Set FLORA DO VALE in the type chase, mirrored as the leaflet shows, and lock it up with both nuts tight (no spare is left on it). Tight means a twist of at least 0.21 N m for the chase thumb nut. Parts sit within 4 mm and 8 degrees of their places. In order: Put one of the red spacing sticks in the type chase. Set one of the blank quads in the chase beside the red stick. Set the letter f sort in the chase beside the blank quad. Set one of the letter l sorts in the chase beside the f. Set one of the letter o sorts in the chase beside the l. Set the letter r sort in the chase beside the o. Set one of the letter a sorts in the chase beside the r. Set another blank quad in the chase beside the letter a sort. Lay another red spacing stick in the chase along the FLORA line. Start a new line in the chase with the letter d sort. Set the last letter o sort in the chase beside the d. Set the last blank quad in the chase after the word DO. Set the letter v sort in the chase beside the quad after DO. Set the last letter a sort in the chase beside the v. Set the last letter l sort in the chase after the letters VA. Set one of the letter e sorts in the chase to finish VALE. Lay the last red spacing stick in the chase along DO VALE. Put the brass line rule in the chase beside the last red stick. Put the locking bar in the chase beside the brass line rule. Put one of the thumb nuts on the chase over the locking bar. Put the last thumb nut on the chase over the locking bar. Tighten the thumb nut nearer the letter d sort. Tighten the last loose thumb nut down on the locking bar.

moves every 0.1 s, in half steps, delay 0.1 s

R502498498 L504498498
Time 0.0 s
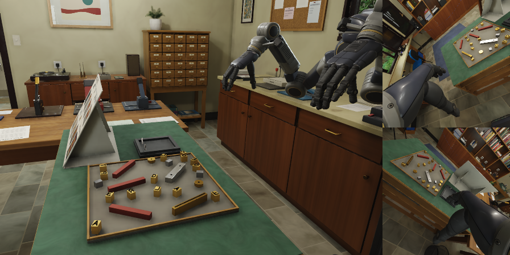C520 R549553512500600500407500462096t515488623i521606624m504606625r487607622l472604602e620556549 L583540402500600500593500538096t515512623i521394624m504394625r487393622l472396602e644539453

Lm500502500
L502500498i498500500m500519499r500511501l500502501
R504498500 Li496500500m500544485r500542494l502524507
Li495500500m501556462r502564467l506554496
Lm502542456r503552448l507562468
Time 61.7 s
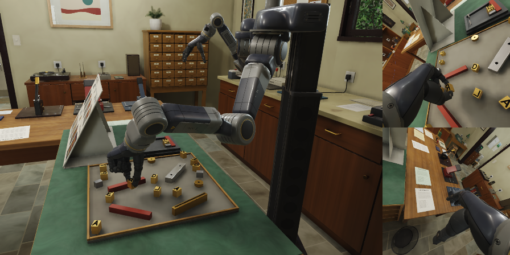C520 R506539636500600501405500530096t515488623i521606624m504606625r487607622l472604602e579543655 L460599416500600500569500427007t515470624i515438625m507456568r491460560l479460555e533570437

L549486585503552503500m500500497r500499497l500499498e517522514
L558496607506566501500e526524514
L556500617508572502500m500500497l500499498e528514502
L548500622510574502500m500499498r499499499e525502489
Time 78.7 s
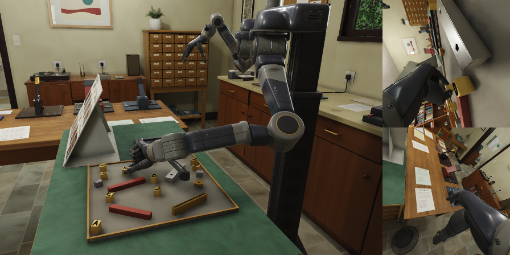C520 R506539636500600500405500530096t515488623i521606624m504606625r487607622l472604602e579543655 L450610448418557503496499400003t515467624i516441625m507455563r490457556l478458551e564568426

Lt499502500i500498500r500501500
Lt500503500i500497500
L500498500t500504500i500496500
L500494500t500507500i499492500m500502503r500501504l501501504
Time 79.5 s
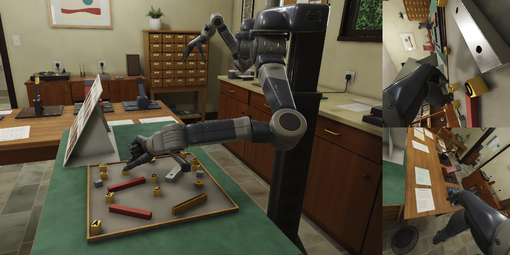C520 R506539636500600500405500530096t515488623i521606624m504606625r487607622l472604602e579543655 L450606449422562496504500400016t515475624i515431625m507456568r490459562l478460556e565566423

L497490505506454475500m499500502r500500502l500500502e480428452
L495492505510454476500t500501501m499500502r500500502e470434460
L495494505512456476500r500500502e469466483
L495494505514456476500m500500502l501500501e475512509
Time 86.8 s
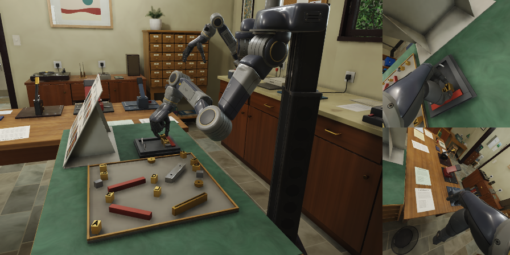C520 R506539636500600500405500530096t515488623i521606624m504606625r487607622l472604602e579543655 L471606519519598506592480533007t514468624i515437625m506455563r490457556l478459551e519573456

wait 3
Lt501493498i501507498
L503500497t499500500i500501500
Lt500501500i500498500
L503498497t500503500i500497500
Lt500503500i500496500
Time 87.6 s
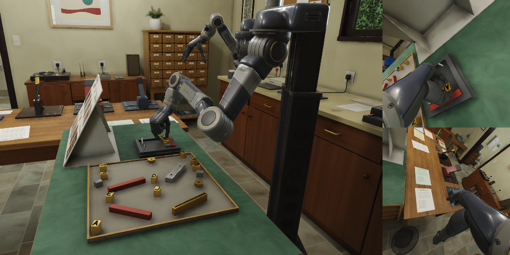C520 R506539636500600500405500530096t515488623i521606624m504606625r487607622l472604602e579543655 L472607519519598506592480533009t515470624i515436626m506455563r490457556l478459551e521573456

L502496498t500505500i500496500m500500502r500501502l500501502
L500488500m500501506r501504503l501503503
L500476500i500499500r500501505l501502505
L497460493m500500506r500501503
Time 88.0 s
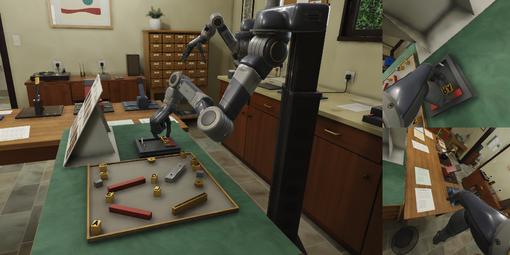C520 R506539636500600500405500530096t515488623i521606624m504606625r487607622l472604602e579543655 L472606518519598506592480534016t514475624i515431626m506455565r490458557l478460553e520573456

L494448480500498500500t501501500m500499504r500499505e480480489
L481460449500494502500m500500502r500501505l500500502e496484470
L466482416499490506500m500500502e518492455
L455494391498488508500m500500502r500500502l500500502e533496446
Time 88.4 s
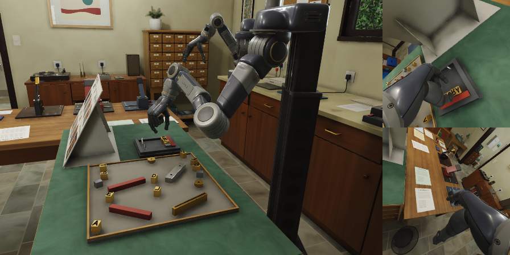C520 R506539636500600500405500530096t515488623i521606624m504606625r487607622l472604602e579543655 L469597513518598506592481536018t515476624i515430626m506455571r490459563l479461556e518570453

L449498380496488507500r500500501e537496445
L448500376496486507500m500500502r500500501l501500502e536492451
L448500376496486507500e530490456
L448500376496486507500m500501501e525488463
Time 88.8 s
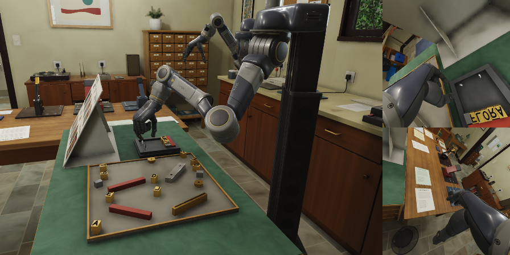C520 R506539636500600500405500530096t515488623i521606624m504606625r487607622l472604602e579543655 L458597488512599506589487545018t515476624i515431626m507455573r490460566l479461559e525569442

L448498378496486507500m500501501e520486468
L448498378496486507500e512484472
L448500378494484507500e508482475
L448500378494484509500e500478480
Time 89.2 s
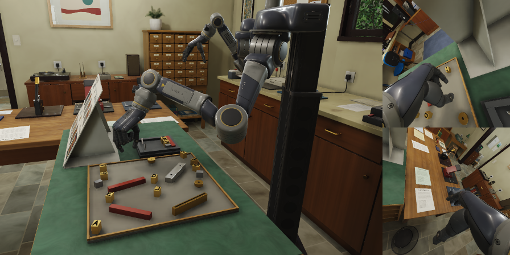C520 R506539636500600500405500530096t515488623i521606624m504606625r487607622l472604602e579543655 L447597464508600504584491553017t515476624i515431626m507456574r490460566l479461559e530566434

L449502382494486509500e496478483
L457518398496488507500e494486490
L467532421497490505500
L481532455
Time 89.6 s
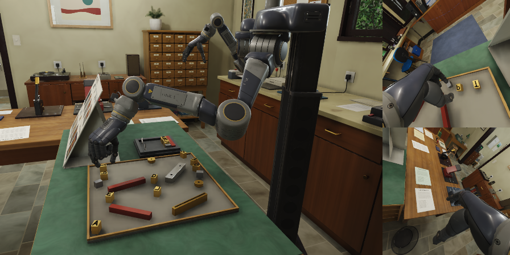C520 R506539636500600500405500530096t515488623i521606624m504606625r487607622l472604602e579543655 L435598437502600501578497562017t515476624i515431626m507457574r490460566l479461559e529561430

L493520484
L498510500
hold
hold
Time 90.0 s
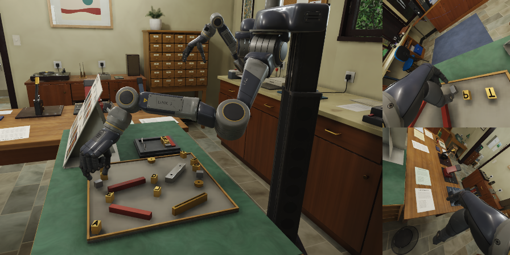C520 R506539636500600500405500530096t515488623i521606624m504606625r487607622l472604602e579543655 L431604428501600500576499565017t515476624i515431626m507457574r490460566l479461559e529562431

L502498500
hold
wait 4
L502504502
L503512503500500502500
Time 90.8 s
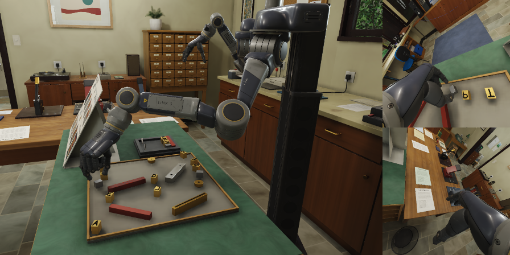C520 R506539636500600500405500530096t515488623i521606624m504606625r487607622l472604602e579543655 L431604429501600500576500565017t515476624i515431626m507457574r490460566l479461559e529562431

L503522503
L504528501
L502522500
L502510500
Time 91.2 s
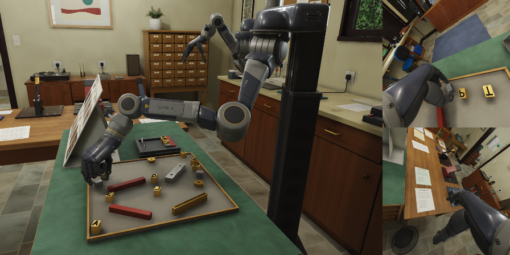C520 R506539636500600500405500530096t515488623i521606624m504606625r487607622l472604602e579543655 L432609429500600500576500565017t515476624i515431626m507457574r490460566l479461559e530564432

hold
L502500500
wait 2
Lt500496500i500505500
Lt500495500
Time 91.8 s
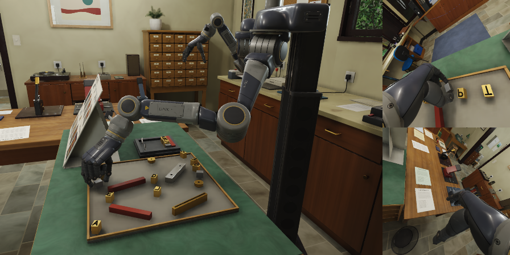C520 R506539636500600500405500530096t515488623i521606624m504606625r487607622l472604602e579543655 L431610429500600500576500565017t515476624i515431626m507457574r490460566l479461559e530564433

Li500506500
Lt500496500i501506500
Lt500496500i501506500
Lt500499500i500503499
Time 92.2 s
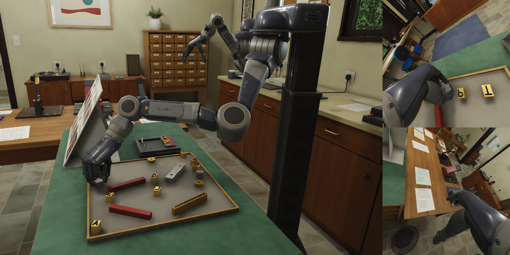C520 R506539636500600500405500530096t515488623i521606624m504606625r487607622l472604602e579543655 L431610429500600500576500565009t515471624i516437626m507457574r490460566l479461559e530564433

Lt500494498i500507497m500500499r500500499l500500499
Lt501489497i502512496m500500497r500500497l500500497
L502498498t501485495i502514495
L502490498i502513496m500500497r500500497
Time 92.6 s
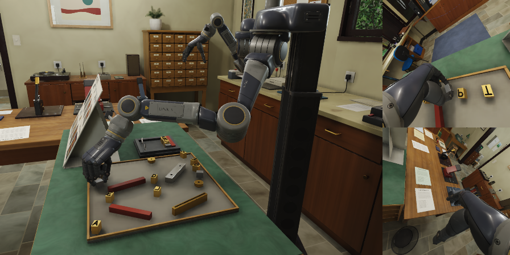C520 R506539636500600500405500530096t515488623i521606624m504606625r487607622l472604602e579543655 L431610429500600500576500565008t515471624i516439625m507456572r490460564l479461558e530564433

L502478500t501485496i502513496m500500497r500500497l501499497
L502456500m500500497e495482487
L503440505i502514496m500500497r500500497
L510448521502502498500m500500497r500500497l500500498
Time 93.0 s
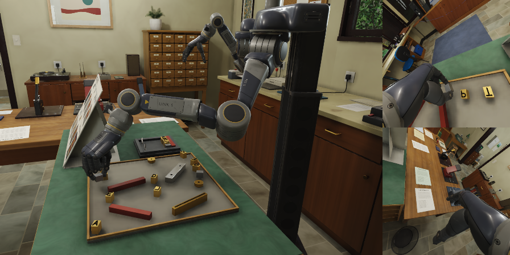C520 R506539636500600500405500530096t515488623i521606624m504606625r487607622l472604602e579543655 L432603429500600500576500565007t515470624i516438625m507456569r490460561l479460554e530563431

L520466546505506497500
L532480577506510493500m500500497r500499497l500499498
L542492606507512489500e495510513
L548500622507514487500m500500497l500499499e490510516
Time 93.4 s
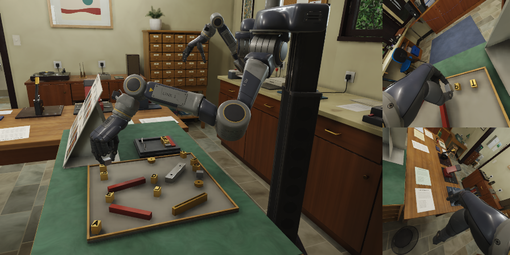C520 R506539636500600501405500530096t515488623i521606624m504606625r487607622l472604602e579543655 L437597443503600503580495560007t515470624i515438626m507456566r490459558l479460552e529562431

L550502624509514488500e487512522
L550500624509514488500m500499498r499499499l500499499e479512528
L552500624507516485500e474510533
L550500624507516485500e467508538
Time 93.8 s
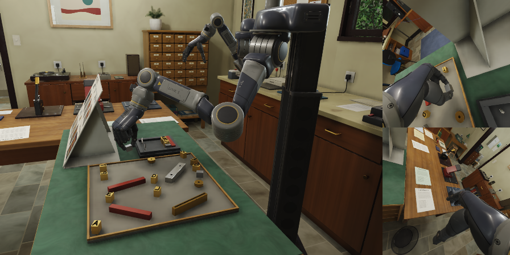C520 R506539636500600500405500530096t515488623i521606624m504606625r487607622l472604602e579543655 L448597470513599508585485551008t515470624i515438626m507456563r490459557l478459551e527565436

L550500626507514487500r500498499e464506543
L550500626507514487500e460504548
L550502624505514485500e459500554
L549508620505514485500e462500559
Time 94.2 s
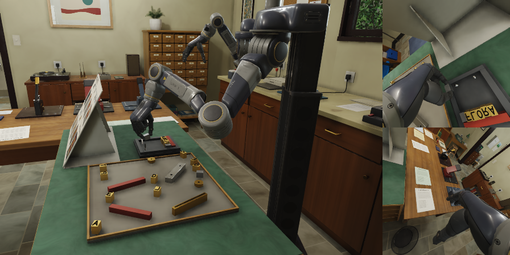C520 R506539636500600500405500530096t515488623i521606624m504606625r487607622l472604602e579543655 L459597498524597510588474540008t515470624i515438626m507455563r490457556l478458551e519566445

L546514613505514487500e468502560
L537518590504512491500e476504550
L526518559504508493500e488504534
L514512528e496504518
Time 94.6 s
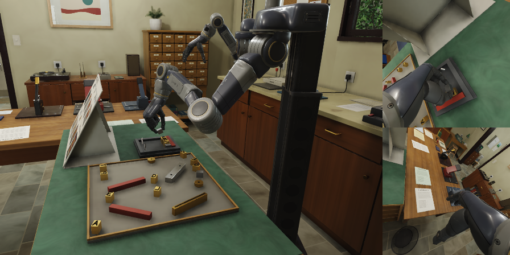C520 R506539636500600500405500530096t515488623i521606624m504606625r487607622l472604602e579543655 L468600521533594510589465531008t515470624i515438626m507455563r490457556l478458551e512567457

L505504507
hold
hold
L502498498
hold
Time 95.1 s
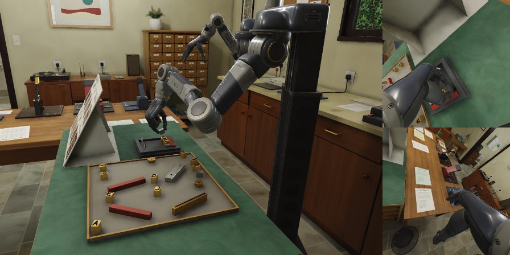C520 R506539636500600500405500530096t515488623i521606624m504606625r487607622l472604602e579543655 L469601523534593511588464530008t515470624i515438626m507455563r490457556l478458551e512567460

L502500498
L500508498500496502500
L500516498500492502500
L500518498497492503500
L501514496497494503500
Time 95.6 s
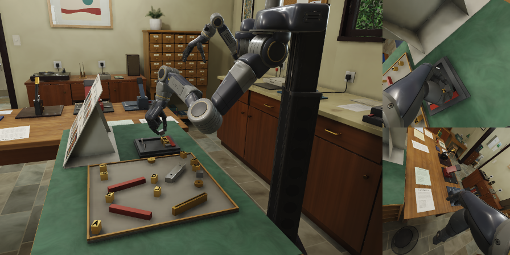C520 R506539636500600500405500530096t515488623i521606624m504606625r487607622l472604602e579543655 L469603523533594511588465533008t515470624i515438626m507455563r490457556l478458551e512568460

L501508494500496502500
L504504493
L505510495
L503516497
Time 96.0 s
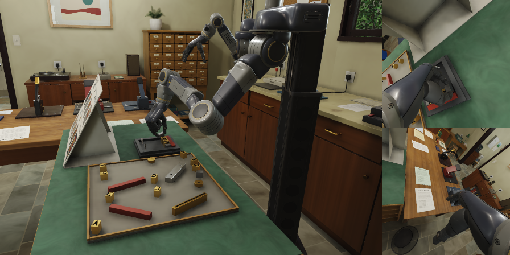C520 R506539636500600500405500530096t515488623i521606624m504606625r487607622l472604602e579543655 L469605523532594511587467536008t515470624i515438626m507455563r490457556l478458551e514569460

L502512498
L502506498
hold
hold
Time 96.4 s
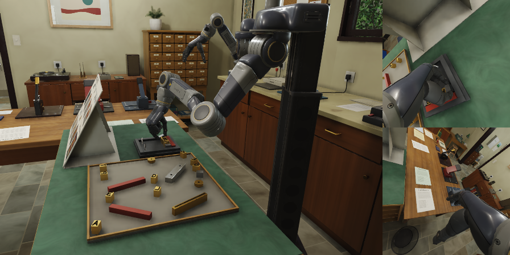C520 R506539636500600500405500530096t515488623i521606624m504606625r487607622l472604602e579543655 L469608523532594511587466536008t515470624i515438626m507455563r490457556l478458551e515570460

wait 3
L501500496
hold
hold
Lt502490497i502511496
L503500495t500496499i500504499
Lt500501500i500499500
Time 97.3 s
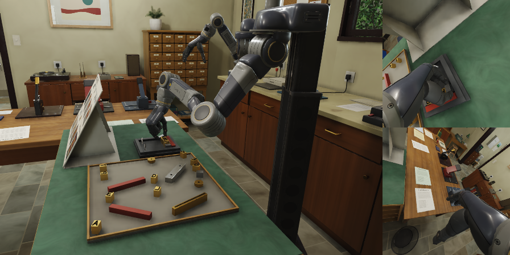C520 R506539636500600500405500530096t515488623i521606624m504606625r487607622l472604602e579543655 L469608522532594511587466536008t516471624i515439625m507455563r490457556l478458551e515570460

L503498497t499502500i499498500
Lt500503500i500497500
L500496500t500504500i500496500
L500488500t500504500i500494500m500501505r500502504l500502504
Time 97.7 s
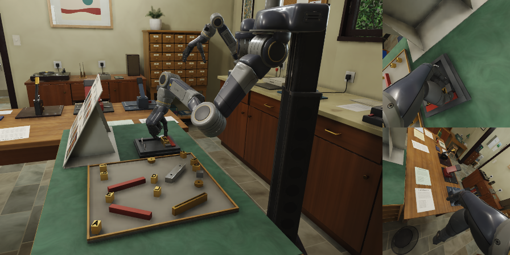C520 R506539636500600500405500530096t515488623i521606624m504606625r487607622l472604602e579543655 L469608522532594511587466536013t515473624i515436626m507455563r490457556l478458551e515571460

L502478498m500501504l500501503
L501460496500502500500t499500500m499500507r500502507l501502506
L499446487500506502500m499500506r500500504l500501503e479476491
L495456460499516504500t500499500m500500506r500500504l500500503e495480466
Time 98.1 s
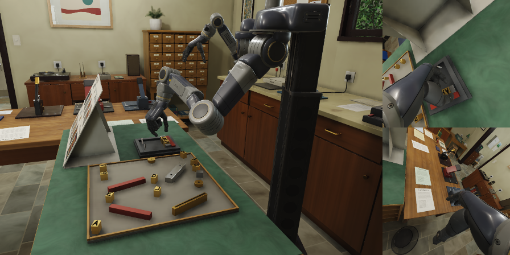C520 R506539636500600500405500530096t515488623i521606624m504606625r487607622l472604602e579543655 L469602522531594511588467535018t515476624i515430626m506456569r490459561l479460556e513569460

L490476428499530506500i500501500m500501504r500500502l500500502e522492439
L486490398500544510500m500500502r500500502e549500417
L483496377499552512500m500500501r500500502e573500406
L480498368499554514500l501500501e586498411
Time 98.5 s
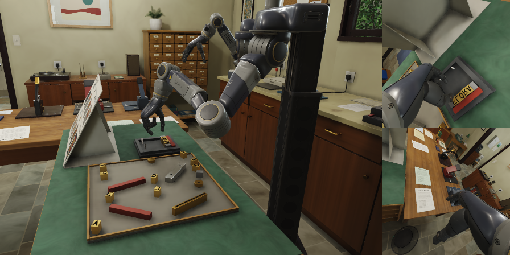C520 R506539636500600500405500530096t515488623i521606624m504606625r487607622l472604602e579543655 L466597504527596502596473511017t515476624i515430626m506457573r490459564l478461558e518567447

L480498368501556515500m500500501r500501501e589494422
L482498369503558513500l500500501e587490433
L481498367505558513500e576486445
L479500364505556513500e561482458
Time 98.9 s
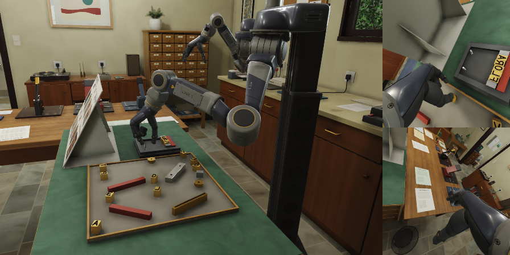C520 R506539636500600500405500530096t515488623i521606624m504606625r487607622l472604602e579543655 L462597478518598495595481475017t515476624i515431626m506457574r490460566l479461559e537565430

L479500364507556514500e538476468
L481500365508556512500
L480504368508556510500
L482516387508550510500
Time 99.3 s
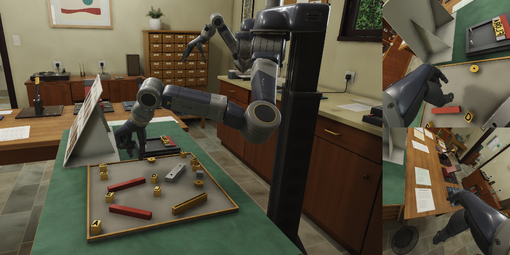C520 R506539636500600500405500530096t515488623i521606624m504606625r487607622l472604602e579543655 L456597448506600495577492437017t515476624i515431626m506457574r490460566l478461559e546560422

L487530413508538508500
L495532450505524505500
L499522479
L501510494498502500500
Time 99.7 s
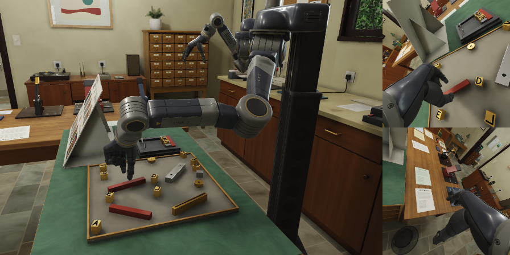C520 R506539636500600501405500530096t515488623i521606624m504606625r487607622l472604602e579543655 L453603429500600501555501417017t515476624i515431626m506457574r490460566l478461559e539556421

hold
hold
hold
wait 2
L502498502
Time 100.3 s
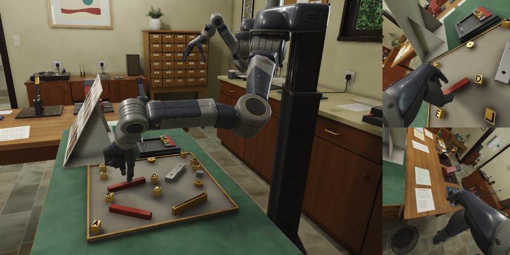C520 R506539636500600501405500530096t515488623i521606624m504606625r487607622l472604602e579543655 L453604428500600500555500417017t515476624i515431626m506457574r490460566l478461559e539556421

hold
hold
hold
L502506500t500498499i500503499
L502512500t501493499i501508498m500500499r500500499l501500499
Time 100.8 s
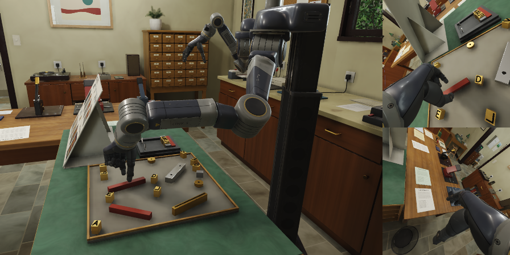C520 R506539636500600501405500530096t515488623i521606624m504606625r487607622l472604602e579543655 L453604429500600500555500417017t515476624i515431626m506457574r490460566l478461559e539556421

L502522502500502500500t500498500i500503500m500499500r500500501l501500500
L502528502t500495499i500505499m500500499r500500499l500500499
L502524500t499502501i499498501m500500501r500500501l500500501
L502514500e498500500
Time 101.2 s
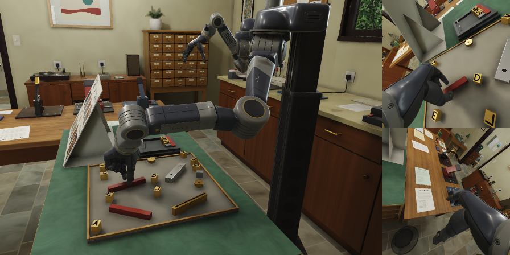C520 R506539636500600500405500530096t515488623i521606624m504606625r487607622l472604602e579543655 L453609429500600500555500416010t516471624i516435625m506456574r490460566l479461559e538558423

L502506500
hold
hold
hold
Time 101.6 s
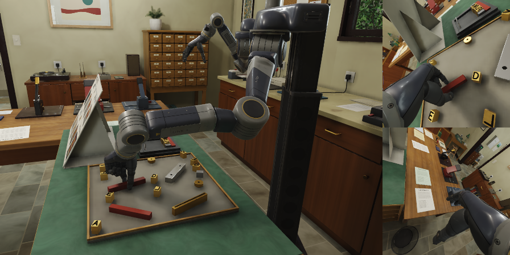C520 R506539636500600500405500530096t515488623i521606624m504606625r487607622l472604602e579543655 L453611429500600500555500416013t515473625i515434626m506457574r490460566l479461560e538558422

Lt500494500i500505500
hold
Lt500494500i500506500
Lt500495500i501506500
Lt500497500i501506500
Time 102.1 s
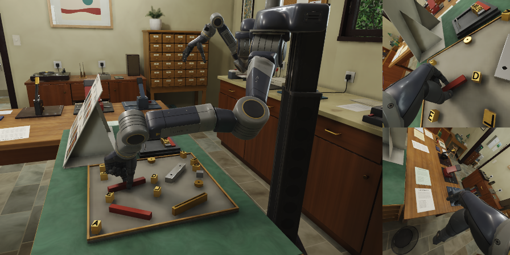C520 R506539636500600500405500530096t515488623i521606624m504606625r487607622l472604602e579543655 L453611429500600500555500416005t515468625i515438626m506457574r490460566l479461560e538558422

Lt501495498i501506498m500500499r500500499
Lt501489496i502510496m500500497r500500497l500500498
Lt501484494i502514494
L502494500m500500497r500500497l501500497
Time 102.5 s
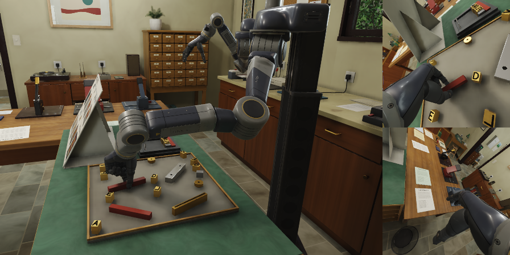C520 R506539636500600500405500530096t515488623i521606624m504606625r487607622l472604602e579543655 L453611429500600500555500416003t515467624i516441626m507457573r490460565l479461559e538558422

L502484500i502514495m500500497r500500497
L502466500t502486496m500500497r500500497l501499498
L502444500m500500497r500500497l500500498
L503440513500494500500
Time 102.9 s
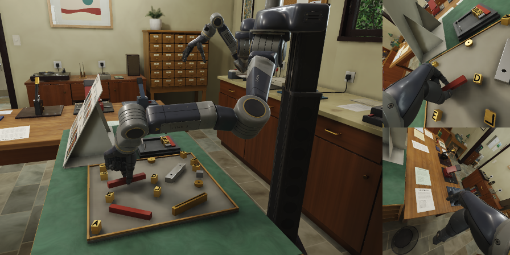C520 R506539636500600501405500530096t515488623i521606624m504606625r487607622l472604602e579543655 L453606429500600500555500416002t515466624i516441625m507456569r490460561l479460556e538557422

L507452534500484500500m500500497r500500497l500500498e521498490
L512472564497470497500
L518490600495454495500m500500497r500499497l500499498
L520498628495442493500
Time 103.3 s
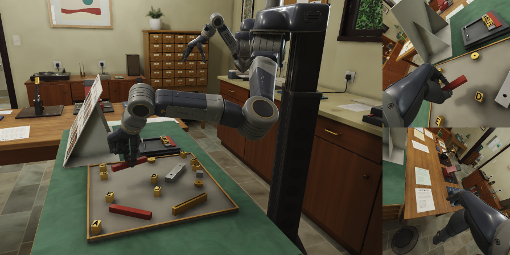C520 R506539636500600501405500530096t515488623i521606624m504606625r487607622l472604602e579543655 L455597439502600498568497427002t515466624i516441625m507456566r490460559l479460554e543557420

L523498636495436493500m500500497l500499498
L522496638497436493500e487530530
L520496638497436493500m500499498r499499499e459526538
L521498636497436493500e433524551
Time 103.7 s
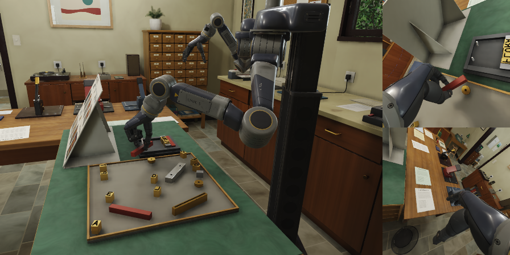C520 R506539636500600501405500530096t515488623i521606624m504606625r487607622l472604602e579543655 L459597469509600497594491466002t515466624i516440625m507456563r490459557l478459552e546565426

L521500636500434492500e413520567
L520506630500436492500r500498499l500499499e408516580
L518520619499442494500e419512588
L516526592501454494500e444510578
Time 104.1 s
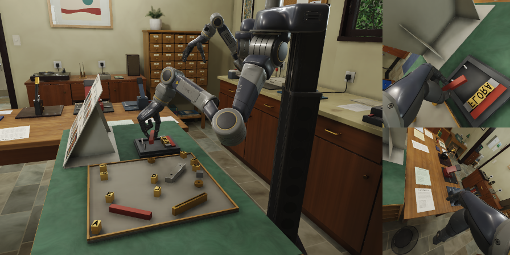C520 R506539636500600501405500530096t515488623i521606624m504606625r487607622l472604602e578543655 L463597495515599501599485508003t515466624i516440625m507455563r490458556l478459551e529570440

L512522556501472496500e470508551
L507514524500486498500e488504524
hold
hold
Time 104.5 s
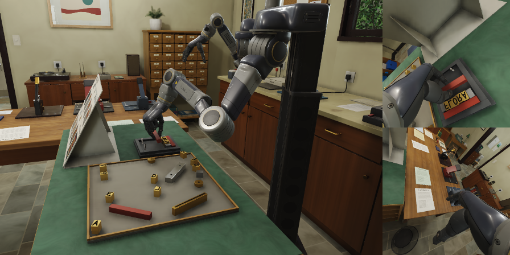C520 R506539636500600500405500530096t515488623i521606624m504606625r487607622l472604602e579543655 L466602510517598505593482532003t515466624i516440625m507455563r490457555l478458551e521572452

hold
hold
L500506498503500503500
L502512498507500504500
L503518495507498506500
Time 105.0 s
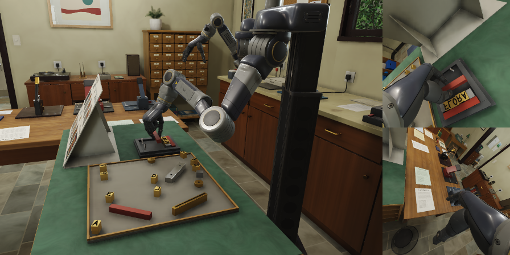C520 R506539636500600500405500530096t515488623i521606624m504606625r487607622l472604602e579543655 L466603510517598505593482531003t515466624i516440625m507455563r490457555l478458551e522572452

L503522495509498506500
L504514493
L504504493
L504500493
